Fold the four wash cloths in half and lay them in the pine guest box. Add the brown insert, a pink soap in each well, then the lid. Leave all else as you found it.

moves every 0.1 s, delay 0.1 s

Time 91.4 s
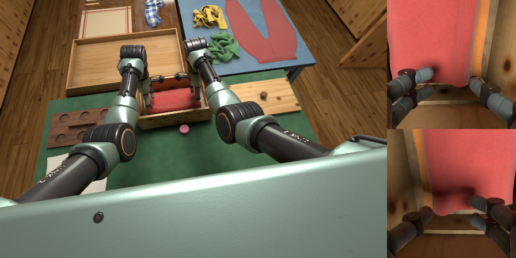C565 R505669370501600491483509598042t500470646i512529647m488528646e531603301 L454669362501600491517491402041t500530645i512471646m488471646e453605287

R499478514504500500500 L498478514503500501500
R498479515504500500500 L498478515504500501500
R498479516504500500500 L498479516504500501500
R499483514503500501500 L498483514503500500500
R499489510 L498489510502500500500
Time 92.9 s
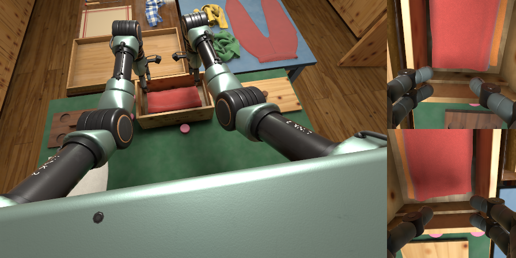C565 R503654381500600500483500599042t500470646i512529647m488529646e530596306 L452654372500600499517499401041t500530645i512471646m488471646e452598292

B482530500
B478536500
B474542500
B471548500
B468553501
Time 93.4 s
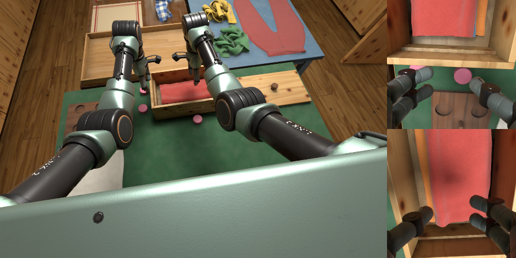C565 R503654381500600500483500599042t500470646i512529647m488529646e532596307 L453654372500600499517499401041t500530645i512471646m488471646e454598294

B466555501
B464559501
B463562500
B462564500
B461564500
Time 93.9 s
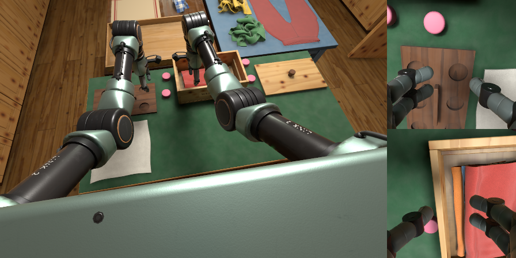C565 R504654381500600500483500599042t500470646i512529647m488529646e533596308 L453654373500600500516500401041t500530645i512471646m488471646e455598295

L501501500 B460566500
B461564500
B462563501
B463561501
B465557500
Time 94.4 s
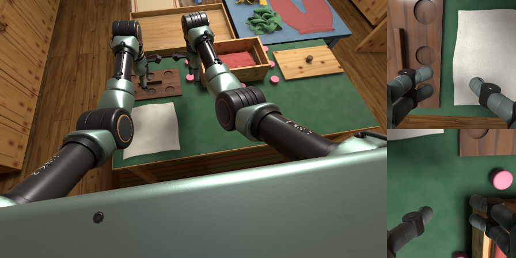C565 R504654382500600500483500599042t500470646i512529647m488529646e534596309 L453654373501600500517500401041t500530645i512471646m488471646e455598295

B467555500
B469551500
B473545501
B475541500
B479534500
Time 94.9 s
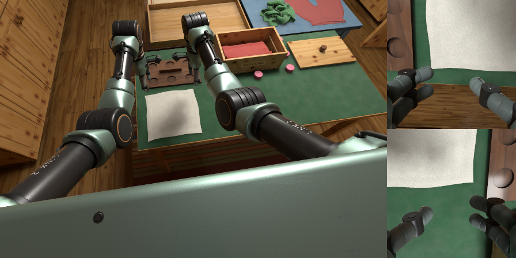C565 R504654382501600500483500599042t500470646i512529647m488529646e533596308 L453654373501600500516500401041t500530645i512471646m488471646e455598295

B483528500
B488521500
B492514500
hold
hold
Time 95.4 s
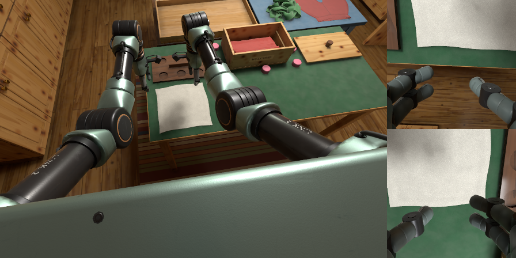C565 R504654382501600500483500599042t500470646i512529647m488529646e532596307 L453654373501600500517500401041t500530645i512471646m488471646e453598294

hold
hold
hold
hold
R503504498 L503505498
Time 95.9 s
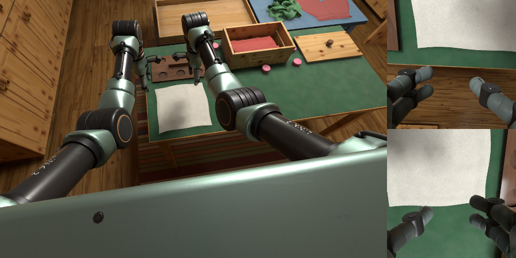C565 R504654381500600500483500599042t500470646i512529647m488529646e531596306 L453654373500600500516500401041t500530645i512471646m488471646e452598293

R508510499 L508510499
R513517499 L513516499
R514520499 L514519500
R513522498 L514521498
R512521497 L512520497
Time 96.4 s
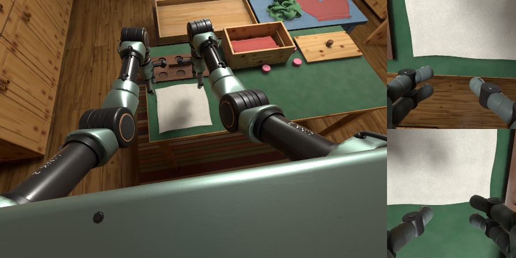C565 R508661382500600500483500599042t500470646i512529647m488529646e533598306 L458661373500600499517499401041t500530645i512471646m488471646e454597293

R510522496 L511521495
R508521495 L508520495
R505521494 L506521494
R503521494 L503521494501500500500
R502520492 L502521491
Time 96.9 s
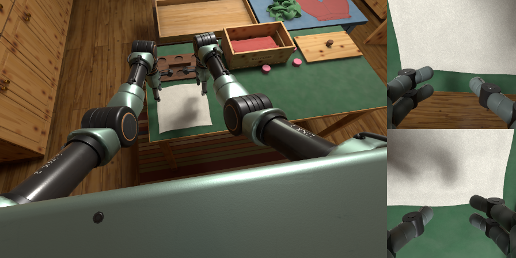C565 R512672380500600500483500599042t500470646i512529647m488529646e536601305 L462671371500600500517500401041t500530645i512471646m488471646e455597294

R502521488 L501521488
R501520486 L501520487
R501520486 L501521486
R501521488501500500500 L501522487
R501522490 L501522490
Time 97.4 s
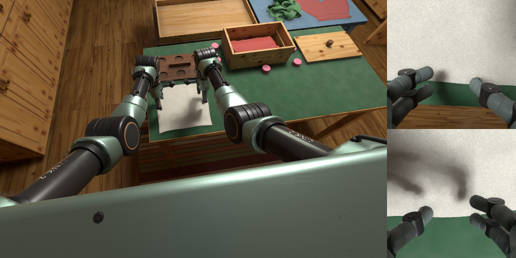C565 R513682375500600500483500599042t500470646i512529647m488529646e537605301 L463682366500600500517500401041t500530645i512471646m488471646e456601290

R500517494 L501517493
R501512496 L500513496501499500500
R501507497501500501500
R500503498
Ri500499500
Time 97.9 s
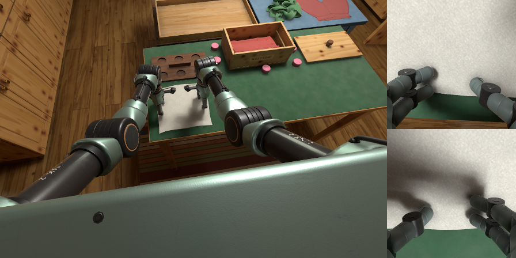C565 R513689372500600501483499599042t500470646i512529647m488529646e537607300 L463688364500600501517501402041t500530645i512472646m488472646e456602289

Li500500501
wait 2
Rt500505500i500494500m500495500 Lt500496500i500505500m500504500
L500502498
Rt500505500i500494500 Lt500495500i500506500m500504500
Rt500505500i500494500m500495500 Lt500495500i500506500m500504500
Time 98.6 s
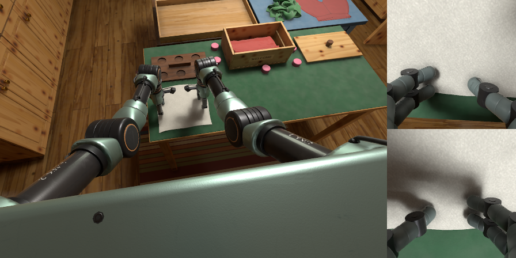C565 R513689373500600501483499599034t500474646i512525647m488525646e538607300 L463688364500600501517501402036t500527645i512474647m488474646e456602289

Rt500505500i500494500 Lm500504500
Rt500506499i500494499m500495500 Lt500495500i500506499m500504500
Rt500506499i500493499m500495500 Lt500495500i500506499m500504500
Rt500505500i500494499m500495500 Lt500495500i500506500m500504500
Rt500504500i500495500m500495500 Lt500495500i500505500m500504500
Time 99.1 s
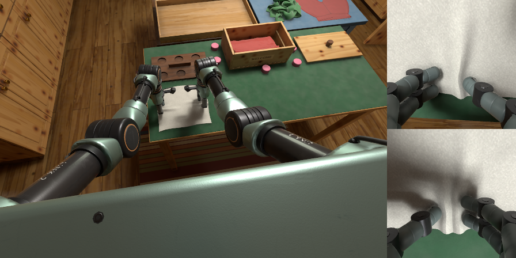C565 R513689373500600501483499599020t500481645i512517647m488519646e538607300 L463688364500600501517501402025t500521646i512480647m488478646e456602289

Rt500504500i500495500m500495500 Lt500495500i500505500m500505500
Rt500505500i500495500m500495500 Lt500495500i500506500
Rt500505500i500494500m500495500 Lt500494500i500506500m500505500
Rt500505500i500494500m500495500 Lt500494499i500506499m500505500
Rt500505500i500494500m500495500 Lt500494499i500507499m500505500
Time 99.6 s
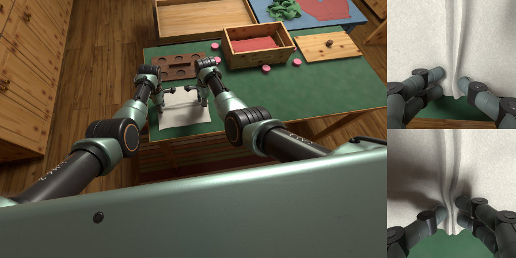C565 R513688373500600501483499599008t500486646i512511647m488513647e538607300 L463688364500600501517501402014t500515646i512485647m488484647e456602289

Rt500506500i500494500m500495500 Lt500494500i500507499m500505500
Rt500507499i500493499m500494499 Lm500505500
Rt500502499i500493499m500494499 Lt500494500i500506500m500506500
Ri500497498m500493499 Lt500499499i500506500m500506500
Rm500493499 Li500504499m500507499
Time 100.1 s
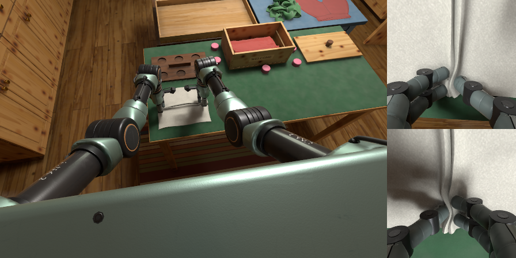C565 R513688373499600501483499599004t500487647i512507648m488509647e537607300 L463688365500600501517501402005t500511647i512489648m488488648e456602289

Ri500498499m500493499 Li500502499m500508499
Rt500507497i500495498m500495497 L500503497m500507499
Rt500516493i500489495m500489494 Lt500493497i500505498m500505498
Rt500523488i500483492m500483491 Lt500485493i500511495m500510494
Rt500525487i500481491m500481491 Lt500477488i500517492m500516491
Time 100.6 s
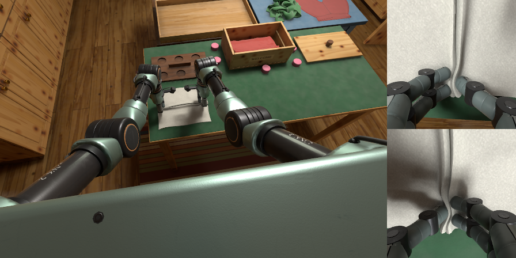C565 R513688373500600501483499599002t500487646i512507647m488507647e538607300 L463688365500600501517501402004t500513646i512491647m488493648e456602289

Lt500476487i500518491m500518491
hold
Li500517492m500517492
hold
hold
hold
hold
hold
hold
hold
R501500499 L500501498
hold
L500501498
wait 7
R500496499 L499497499
R499492500 L498492500
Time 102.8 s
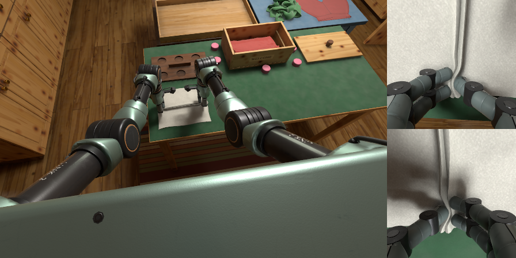C565 R513688373500600501483499599001t500488646i512506647m488506647e538607299 L463688364500600501517501402001t500511645i512493646m488493646e456602289

R498487502 L498487501t500477488
R498484503 L498484502
R498483503 L498483503
R498483503 L497483503
R499486502 L498486503
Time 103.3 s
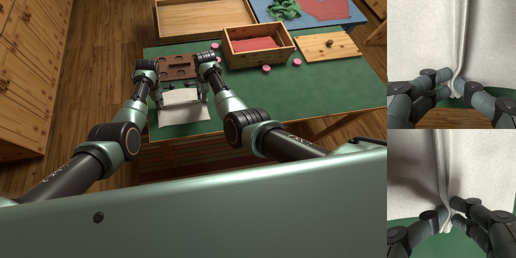C565 R513682374499600501483499599001t500488646i512506647m488506647e537607299 L462682365500600501517501402001t500511645i512493646m488493646e457604287

R499490501 L499491501
L499495500
hold
hold
hold
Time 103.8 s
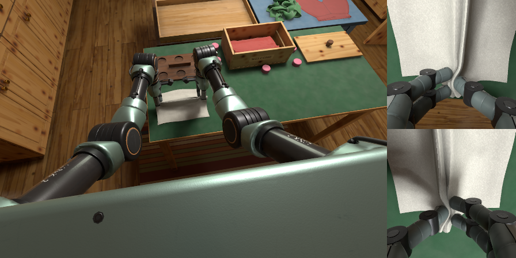C565 R512677375500600501483499599001t500488646i512506647m488506647e536607299 L462677366500600501517501402001t500511645i512493646m488493646e457604287

R499495500 L498495500500501500500
R497489502 L496489502
R494482503 L494482503
R493478504499500499500 L493479504
R493476504 L492477504
R494476505 L493476505
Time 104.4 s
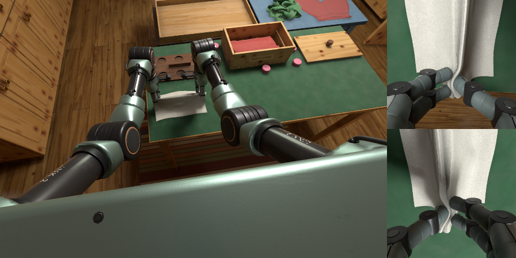C565 R510671376500600501483499599001t500488646i512506647m488506647e535605300 L460671368501600501516501401001t500511645i512493646m488493646e456604288

R495476505 L494476505499500501500
R496476505 L495476505
R498476505 L497476506500500500500
R499476506501500501500 L498476506
R499475506 L499475506501500500500
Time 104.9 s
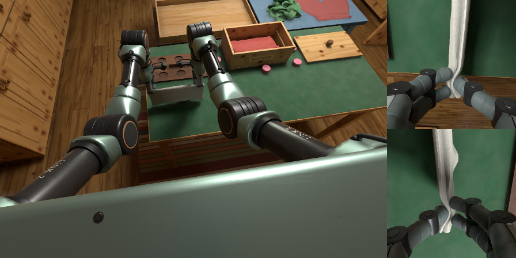C565 R507660379500600500483500599001t500488646i512506647m488506647e533601303 L457660371500600500516500401001t500511645i512493646m488493646e455601291

R499476506502500500500 L499476506502500501500
R499476506502500500500 L499476506
R500476506502500500500 L499476506502500500500
R500476507502500500500 L499477506502500500500
R500476507502500500500 L499476507
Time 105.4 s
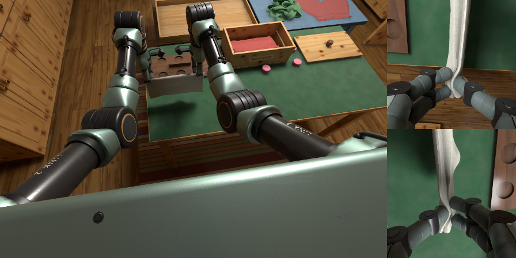C565 R507647383499600503484497599001t500488646i512506647m488506647e532597306 L456647375499600503516503401001t500511645i512493646m488493646e455597293

R499477507502500500500 L499476507502500501500
R499476507502500500500 L499476507
R500476507502500501500 L499477506502500500500
R500476507 L499476507502500500500
R500481505501500500500 L499481505
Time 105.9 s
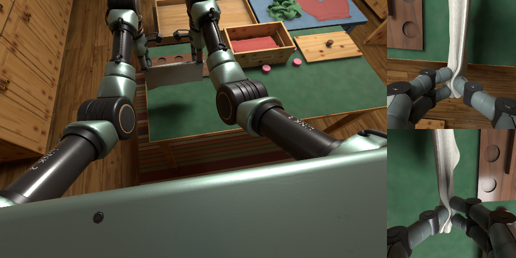C565 R506633388499600507484493598001t500488646i512506647m488506647e531592309 L456634379499600506517506402001t500511645i512493646m488493647e455592297

R500487503 L500487504
R500494501501500500500 L500494501
L500497500501500500500
L500500498
hold
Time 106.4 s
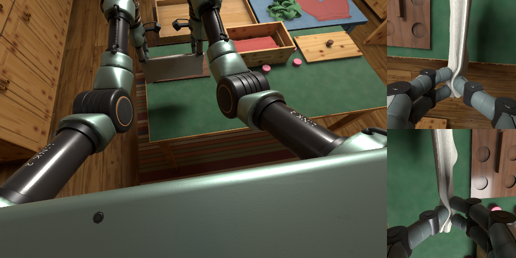C565 R506627390499600508484492598001t500488646i512506647m488506647e531589311 L456627381499600508517508402001t500511645i512493646m488493647e455588299

hold
hold
hold
hold
B501498500
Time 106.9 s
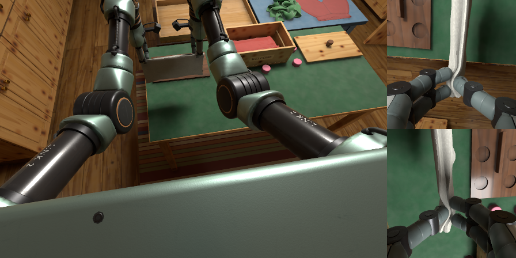C565 R506627390499600508484492598001t500488646i512506647m488506647e531589311 L456628381499600508517508402001t500511645i512493646m488493647e455589299

B504492500
B509485500
B514477500
B518470500
B521463500
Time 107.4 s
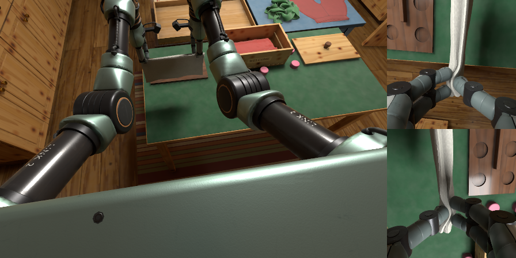C565 R506627390499600508484492598001t500488646i512506647m488506647e532589312 L456627382499600508516508402001t500511645i512493646m488493647e456589300

B524458500
B528452500
B530448500
B532443500
B534440500
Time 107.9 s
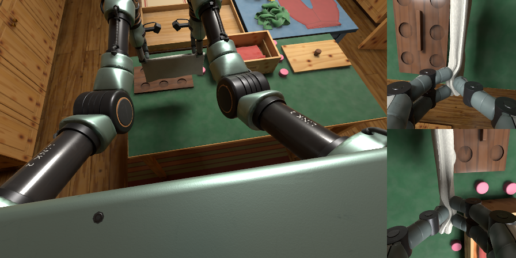C565 R506627390499600508484492598001t500488646i512506647m488506647e531589312 L456627382499600508516508402001t500511645i512493646m488493647e455589299

B536437500
B538436500
B538434500
B538433500
B537436499
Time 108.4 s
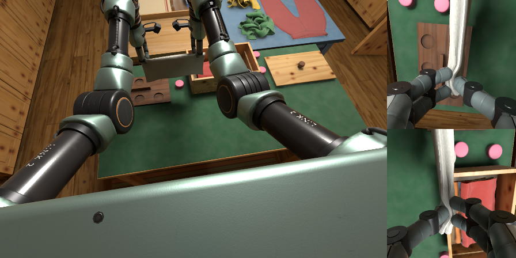C565 R506627390499600508484492598001t500488646i512506647m488506647e531589312 L456627382499600508517508402001t500511645i512493646m488493647e455589299

B536438499
B535440500
B533442501
B531446500
B528450500
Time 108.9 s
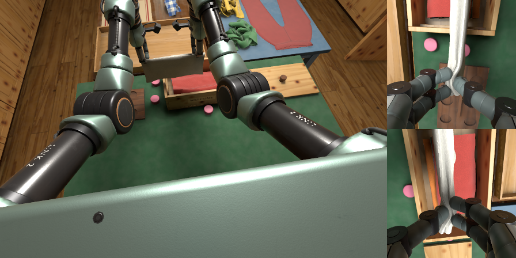C565 R506627390499600508484492598001t500488646i512506647m488506647e531589311 L456627381499600508517508402001t500511645i512493646m488493647e455589298

B524458500
B522462500
B518470500
B514476500
B510483500
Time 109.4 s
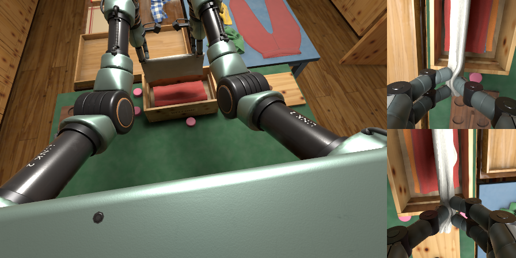C565 R506627389498600508484492598001t500488646i512506647m488506647e530589310 L456627381499600508516508402001t500511645i512493646m488493647e454589298

B506490500
hold
hold
hold
hold
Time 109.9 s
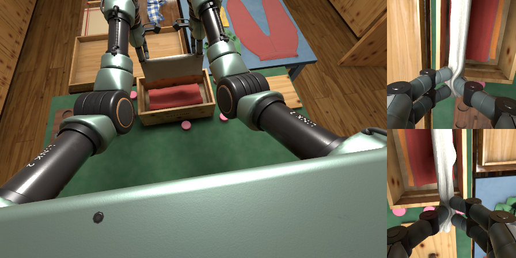C565 R506627389499600508484492598001t500488646i512506647m488506647e531589311 L456627381499600508517508402001t500511645i512493646m488493647e454589298

hold
hold
hold
R500500498
hold
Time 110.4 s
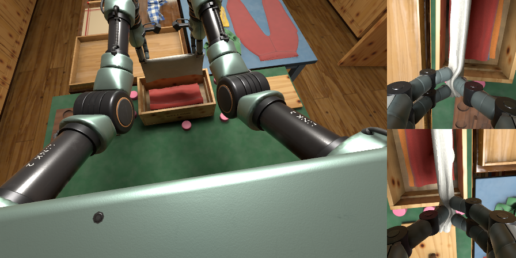C565 R506628390499600508484492598001t500488646i512506647m488506647e531589311 L456628381499600508516508402001t500511645i512493646m488493647e455589299

hold
hold
hold
hold
hold
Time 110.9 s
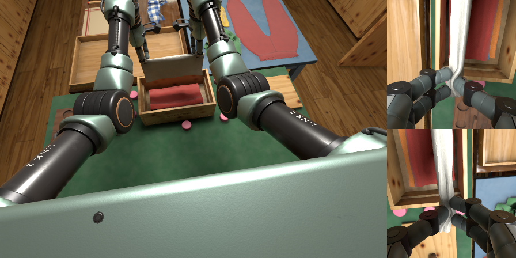C565 R506627390499600508484492598001t500488646i512506647m488506647e531589311 L456628381499600508516508402001t500511645i512493646m488493647e455589299

hold
hold
hold
hold
hold
hold
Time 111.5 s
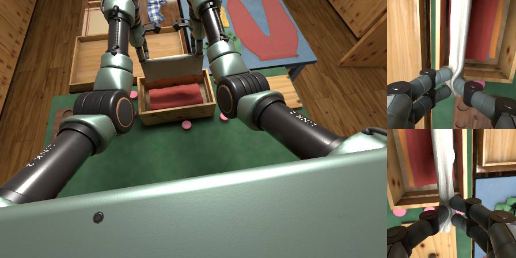C565 R506627390499600508484492598001t500488646i512506647m488506647e531589311 L456628381499600508516508402001t500511645i512493646m488493647e455589299

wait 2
R500505499 L500505499
R500510500501500500500 L500510500501500500500
R500516502502500500500 L499516501502500501500
R500519503503500501500 L498519503503500501500
R500522504503500501500 L499521504503500501500
R500521505503500501500 L498521505503500501500
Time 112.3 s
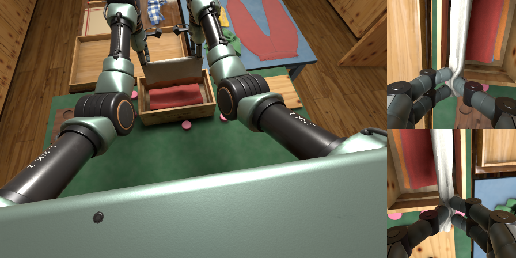C565 R506633391498599510484490598001t500488646i512506647m488506647e531591310 L456633383498599510516510402001t500511645i512493646m488493647e455590298

R500519506504500500500 L499520506504500501500
R500519507504500501500 L498519506504500500500
R499519508505500501500 L498518508505500501500
R500518510506500501500 L498518509506500501500
R500519510506500501500 L499519509506500501500
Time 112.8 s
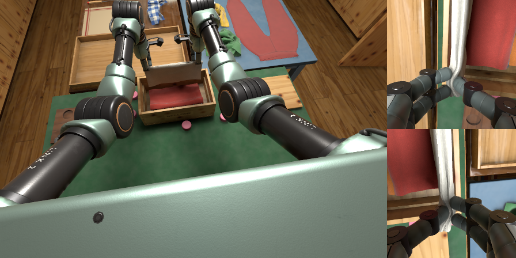C565 R505643395497599516484483597001t500488646i512506647m488507647e533592310 L455643387497599516516517403001t500510645i512493646m488493647e454592297

R500519509506500501500 L499519508506500501500
R500519506505500501500m500481490 L499519506505500501500
R500519504504500500500 L499519504504500501500
R500516502503500500500 L500516502m500518491
R500511500 L500511500502500500500
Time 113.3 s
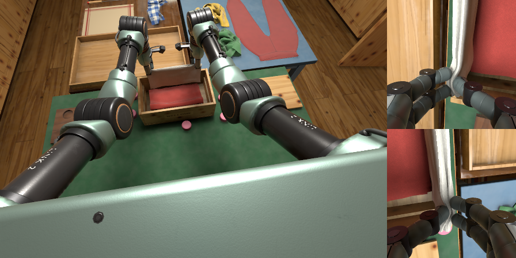C565 R505653400496597525485475596001t500489646i512506647m488507647e533593310 L454653391495597525516525405001t500510645i512493647m488493647e453592297

R501506499 L500506499
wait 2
R500500498
hold
R500501497
R501501495499499500500 L500501495499500500500
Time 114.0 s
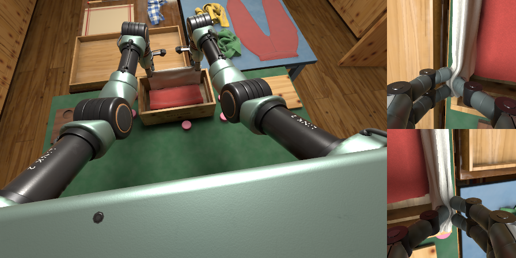C565 R505656400496596526485474595001t500489646i512506647m488507647e534593310 L454656392495596526516527405000t500510645i512493647m488493647e453592297

R501502493498499500500 L500502492498500500500
R502503490497500499500 L501504489496500499500
R502505487496500499500 L501504487495500499500
R501505486495500499500 L501504486495500499500
R501504486495500499500 L501504485495500500500
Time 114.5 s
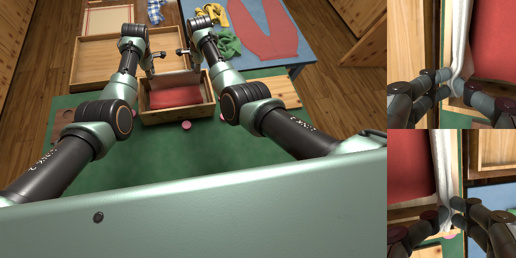C565 R505657398496597523484477596001t500489646i512506647m488507647e533595309 L455657389496597522516523404001t500510645i512493647m488493647e453594296

R502504485495500499500 L501504485495500500500
R502504485495500499500 L501504486495500499500
R502505486495500499500 L501505486495500499500
R502505487495500499500 L501506487495500499500
R502507486495500499500 L501507486495500499500
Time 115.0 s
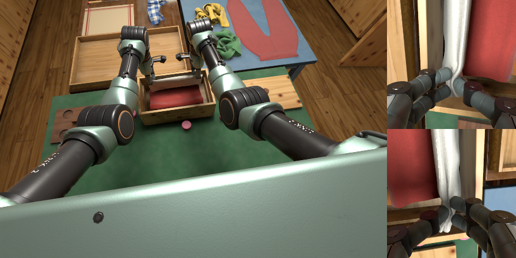C565 R506659390498599513484486598001t500489646i512506647m488507647e533597307 L455659382498599513516513402001t500510645i512493646m488493647e454596294

R502507487495500500500 L501507487495500499500
R502507487495500500500 L501507487495500500500
R502507488495500499500 L501507487495500500500
R502508487496500499500 L501508487496500499500
R501508488496500499500 L501508487496500499500
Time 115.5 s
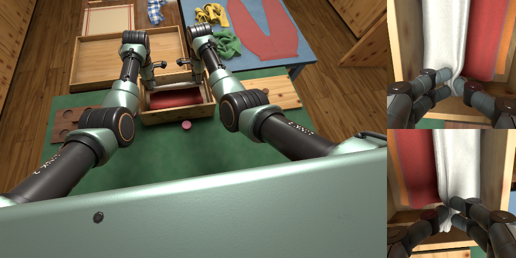C565 R506663384499600504484496599001t500488646i512506647m488506647e533598306 L456663376499600504516504401000t500510645i512493646m488493647e454597293

R501509487496500499500 L501508487496500499500
R501508488496500499500 L501508488495500499500
R502509488495500499500 L501509488495500499500
R502509488495500500500 L501509488496500500500
R502509489496500500500 L501510488496500500500
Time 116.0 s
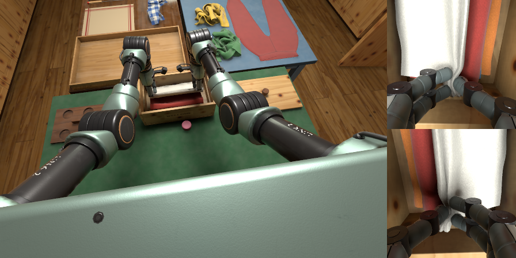C565 R507667378501600497484503599000t500488646i512506647m488506647e533599305 L457667370501600497516497401000t500511645i512493646m488493646e453599293

R502510488497500499500 L501510489496500500500
R502510489497500499500 L500509489497500499500
R501510489496500499500 L500510489497500499500
R501508491497500500500 L500508491497500499500
R501505494498500500500 L500506494
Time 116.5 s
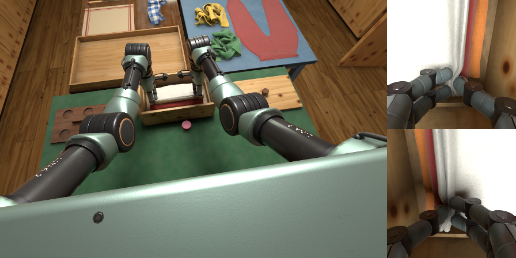C565 R508672373502599490484510598000t500488646i512505647m488506647e534599305 L457672365502600490516490402000t500511646i512493646m488493646e453600291

L500503496499500500500
hold
L500500498
hold
Rt500524487i500483491m500483491 Lt500478488m500517492
Rt500515492i500492495m500492495 Lt500487492i500508495m500508495
Rt500497498i500510499m500509499 Lt500505498i500491499m500491499
